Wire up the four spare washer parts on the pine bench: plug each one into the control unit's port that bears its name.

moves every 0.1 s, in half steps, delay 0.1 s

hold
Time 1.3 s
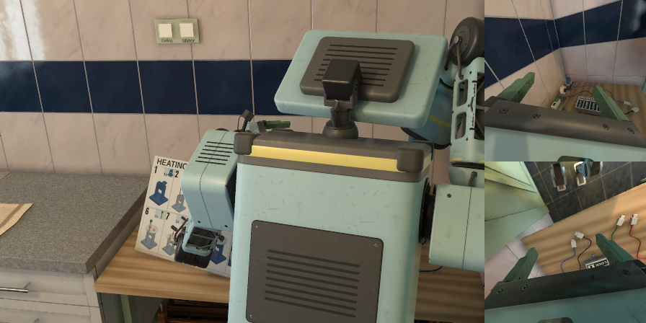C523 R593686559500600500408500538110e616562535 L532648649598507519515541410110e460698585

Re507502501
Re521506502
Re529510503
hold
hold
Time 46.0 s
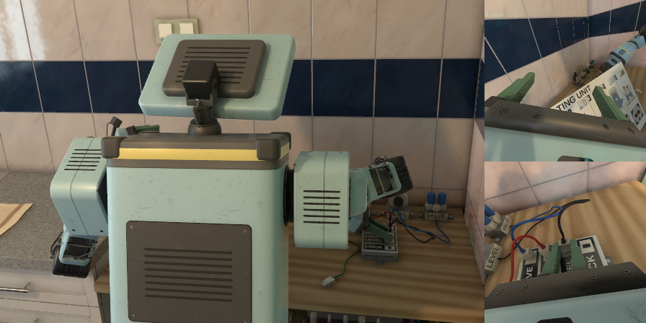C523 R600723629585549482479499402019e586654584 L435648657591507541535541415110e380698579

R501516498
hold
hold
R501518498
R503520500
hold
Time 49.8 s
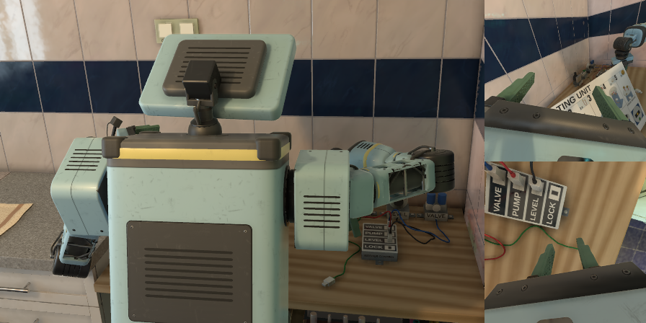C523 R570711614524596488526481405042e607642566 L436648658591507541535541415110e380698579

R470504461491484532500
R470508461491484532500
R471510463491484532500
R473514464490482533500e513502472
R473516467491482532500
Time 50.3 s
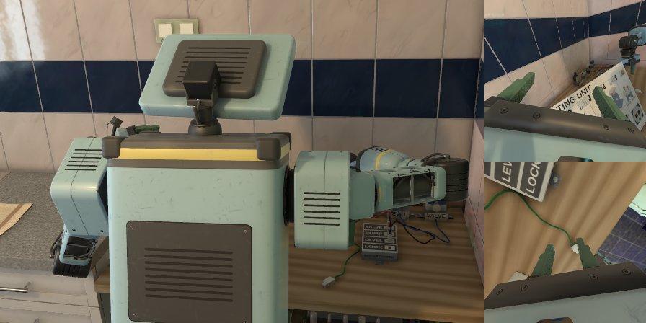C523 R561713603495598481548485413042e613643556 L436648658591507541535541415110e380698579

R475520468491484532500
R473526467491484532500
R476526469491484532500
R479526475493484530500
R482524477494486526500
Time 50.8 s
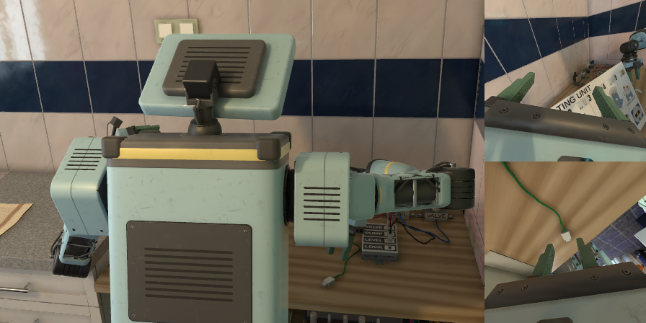C523 R555720594470591471563496423042e614647551 L436648658591507541535541415110e380698579

R487520484495490519500
R492512491495494512500
R495506496
hold
hold
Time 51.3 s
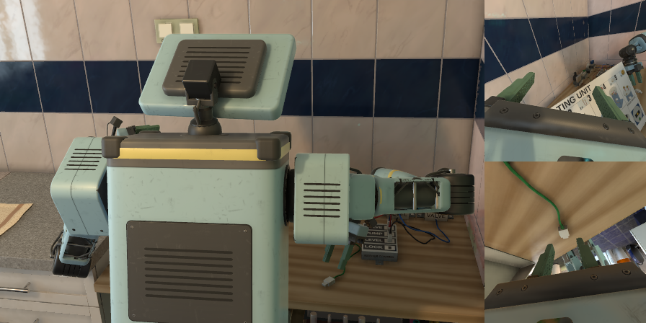C523 R553723592463587466567500426042e614650550 L436648658591507541535541415110e380698579

hold
R498508499500500500489
R497518497
R494528495
R492534494500502500500
R492536494
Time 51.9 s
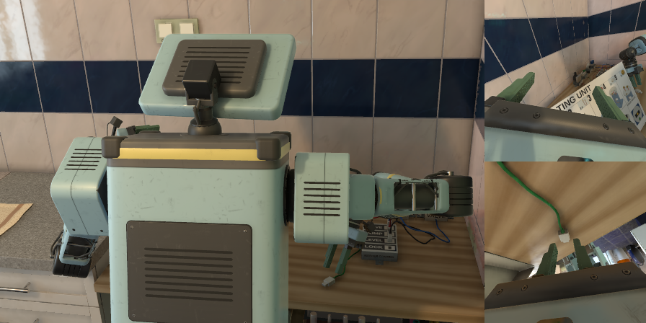C523 R551728591463587466567500426031e613652551 L436648658591507541535541415110e380698579

R492534494
R495524496
R497516497
hold
hold
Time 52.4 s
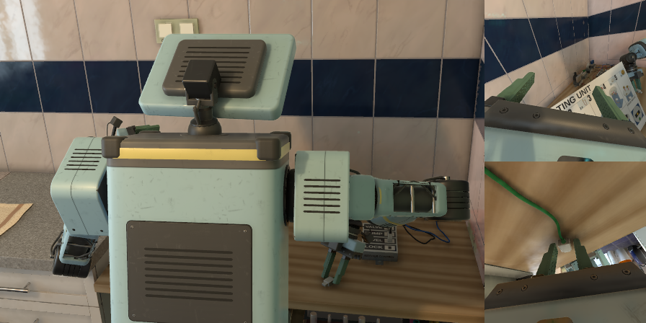C523 R550734590463587466567500426031e612655552 L436648658591507541535541415110e380698579

R500500500500500500469
hold
hold
hold
R500498500
R500490500
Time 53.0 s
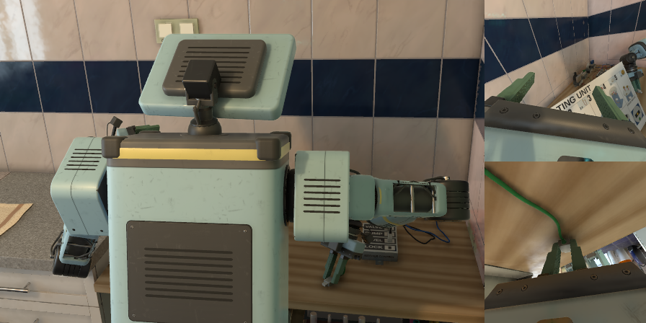C523 R550734590463587466567500426019e612655552 L436648658591507541535541415110e380698579

R500480500
R500474500
R500476500
R500484500
hold
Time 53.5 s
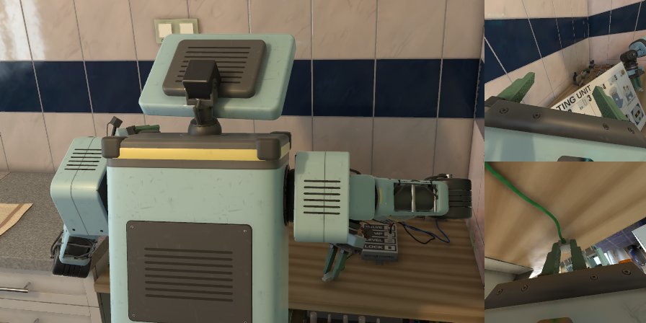C523 R550729590463587466567500426019e613653551 L436648658591507541535541415110e380698579

hold
hold
R503496503501502496500
R506492505503506490500
R514484509506510484500
R518480513507512477500
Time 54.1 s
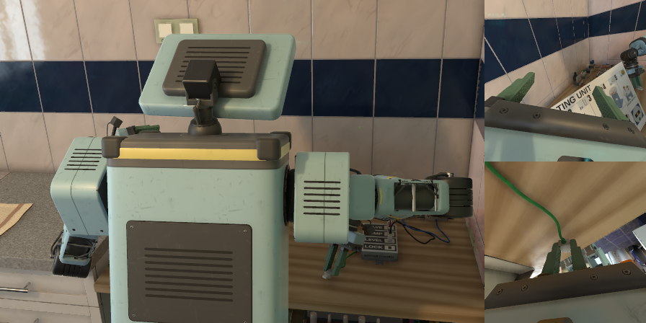C523 R551727591466589469564498424019e614651550 L436648658591507541535541415110e380698579

R523476517507512470500
R526476519508514465500e501476514
R529476522508516465500e500476516
R532476521508516465500
R535478524508516465500
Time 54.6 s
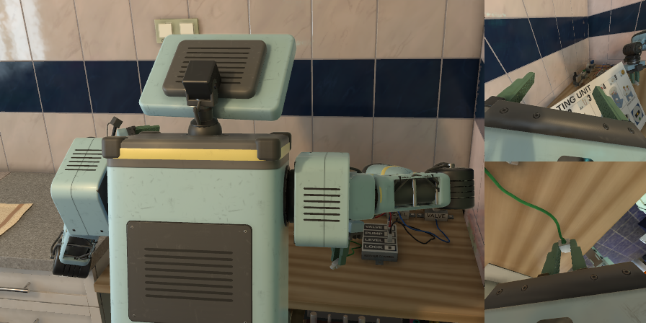C523 R558721596490597479551487415019e614645553 L436648658591507541535540415110e380698579

R536482525508516465500
R538484527508516465500
R536484528510514467500
R539486528510516467500
R541490529508516465500
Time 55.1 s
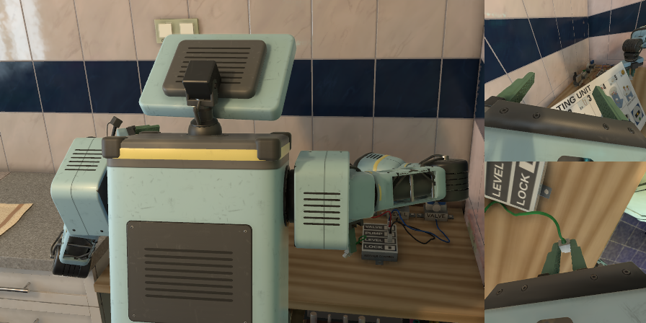C523 R568716603519597487533481408019e611643559 L436648658591507541535541415110e380698579

R542492528508516465500
R541494526508516465500
R541494526508516465500
R541498526507514467500
R542500525510514467500e481498529
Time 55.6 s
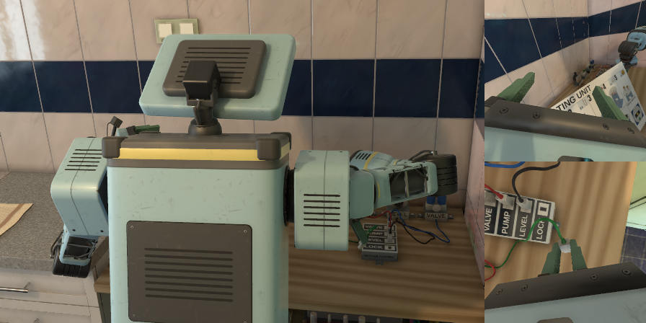C523 R578714609544589489514481403019e608644565 L436648658591507541535541415110e380698579

R543504523510516467500
R542504522508516465500
R537506521508516465500
R537510518508516465500
R537514515510516467500
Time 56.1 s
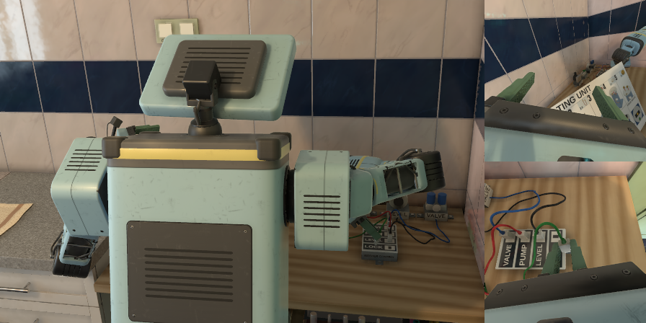C523 R590715616570570487493489401019e600646574 L436648658591507541535541415110e380698579

R534514513509514468500
R529512512508512472500
R520510507504508480500
R512506505503506487500
R506504502
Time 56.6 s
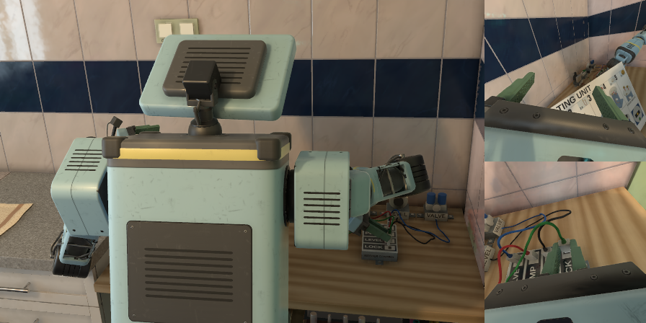C523 R598718619584551482480498402019e594651578 L436648658591507541535541415110e380698579

hold
hold
hold
R497502500
R496506502
R496508502
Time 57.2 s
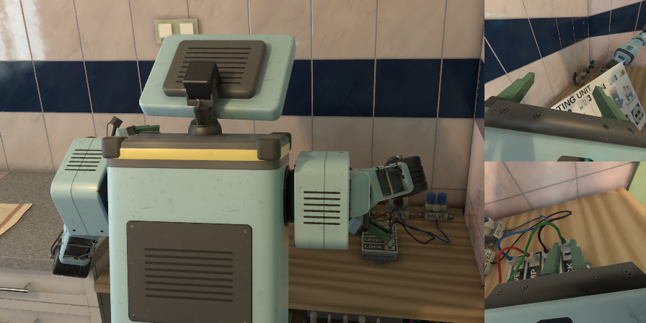C523 R598719619584550482480499402019e594652579 L436648658591507541535541415110e380698579

R500510500
R504510498
R506510500
R503510500
R500510500
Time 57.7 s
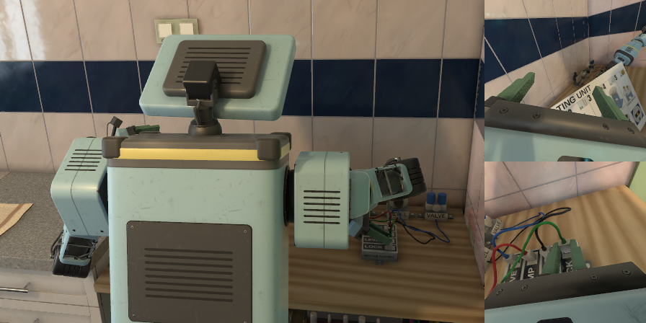C523 R598721619584550482479499402019e593653579 L436648658591507541535541415110e380698579

R500508500
hold
hold
R500510500
R500516500
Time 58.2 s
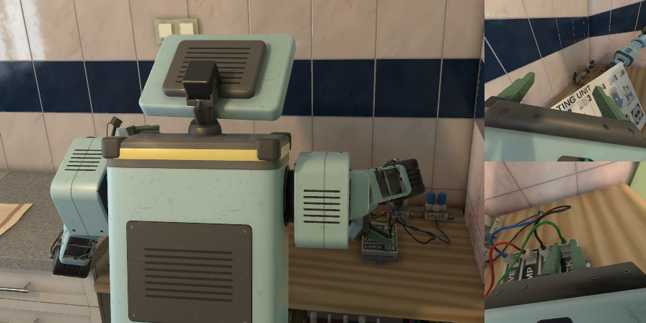C523 R598722620585550482479499402019e593654579 L436648658591507541535541415110e380698579

R500518500
R501518498
hold
R501516498
hold
